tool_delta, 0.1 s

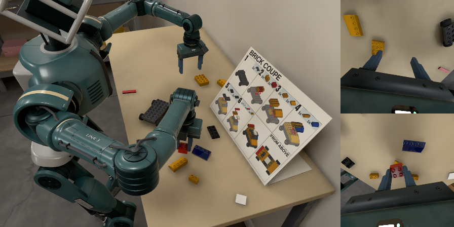R 39 724 605, 1 100 -1, 97 -1 -24, 31. L 83 686 1018, 0 100 1, -94 1 -34, 78. Base. Camera 1661, -1 69 73, 100 1 0

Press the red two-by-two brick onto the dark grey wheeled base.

R548465497501501458492 L500500500 B500500500
